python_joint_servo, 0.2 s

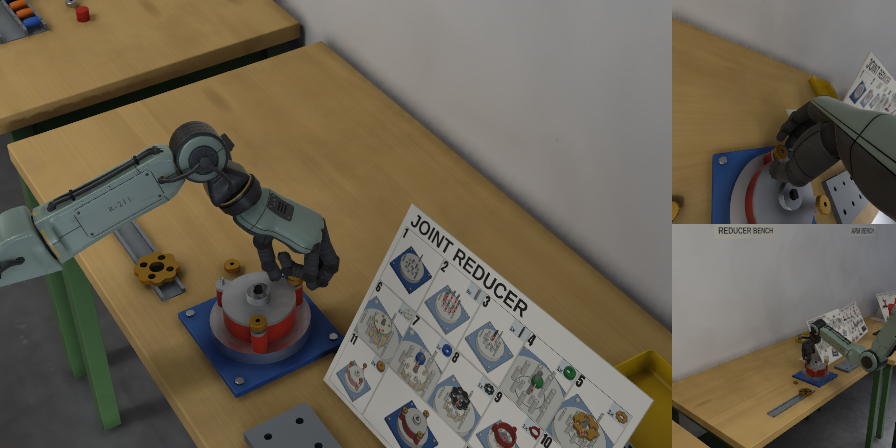R joints -33 19 89 -19 -76 31, 626 297 913, -1 0 -100, 100 2 -1, 38, tips 20 28 149, 31 85 150, 8 84 150, -14 48 80. Torso joints 730. Base. Camera 845 -795 1975, -11 75 -66, 99 14 0
arm.servo_j([-0.574, 0.337, 1.550, -0.325, -1.334, 0.539])
arm.gripper.move(0.038)
arm.move_thumb(0.020, 0.028, 0.149)
arm.move_index(0.031, 0.085, 0.150)
arm.move_middle(0.008, 0.084, 0.150)
arm.move_ring(-0.014, 0.048, 0.080)
torso.move(0.730)
base.move(0.000, 0.000, 0.000)

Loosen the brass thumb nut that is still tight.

arm.servo_j([-0.637, 0.391, 1.465, -0.500, -1.450, 0.872])
